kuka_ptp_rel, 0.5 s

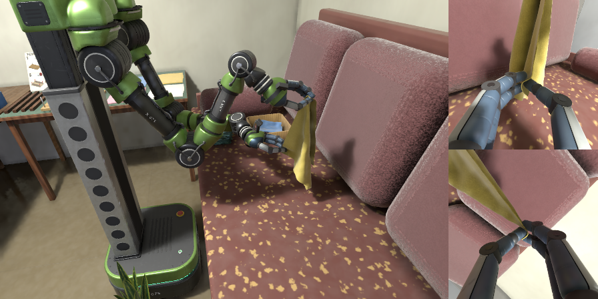R joints 6 27 126 -20 -108 -53, 673 -291 1115, 95 10 -31, 15 73 67, 0, tips 0 -4 146, 12 5 148, -12 3 147. L joints -32 16 81 75 -46 20, 632 -228 893, 80 -59 -11, -59 -81 0, 0, tips 0 8 145, 12 -2 147, -12 -4 147. Torso joints 519. Base. Camera 322 -1043 1454, 9 83 -55, 99 -14 -5

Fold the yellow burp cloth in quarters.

L: GRIP(0.5)
